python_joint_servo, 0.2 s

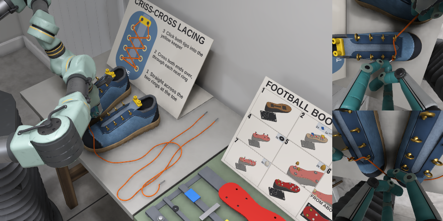R joints 105 22 -98 105 -99 82 -29, 457 5 85, 1 26 -97, -6 -96 -26, 11, tips 0 24 111, 8 2 146, -7 3 146. L joints 106 40 -93 129 -124 98 -55, 442 129 97, 30 -10 -95, -42 -91 -4, 9, tips 0 -28 102, 4 -1 145, -5 -1 145. Torso joints 203. Base. Camera 460 -954 1000, 18 69 -70, 97 -26 0
right.servo_j([1.841, 0.386, -1.716, 1.836, -1.725, 1.424, -0.507])
right.gripper.move(0.011)
right.move_thumb(0.000, 0.024, 0.111)
right.move_index(0.008, 0.002, 0.146)
right.move_middle(-0.007, 0.003, 0.146)
left.servo_j([1.846, 0.700, -1.632, 2.253, -2.168, 1.711, -0.963])
left.gripper.move(0.009)
left.move_thumb(0.000, -0.028, 0.102)
left.move_index(0.004, -0.001, 0.145)
left.move_middle(-0.005, -0.001, 0.145)
torso.move(0.203)
base.move(0.000, 0.000, 0.000)

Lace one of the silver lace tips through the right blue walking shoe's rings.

right.servo_j([1.851, 0.400, -1.713, 1.851, -1.719, 1.431, -0.508])
right.gripper.move(0.000)
right.move_index(0.003, 0.002, 0.144)
right.move_middle(-0.004, 0.002, 0.144)
left.gripper.move(0.020)
left.move_index(-0.012, 0.001, 0.135)
left.move_middle(0.013, 0.002, 0.134)
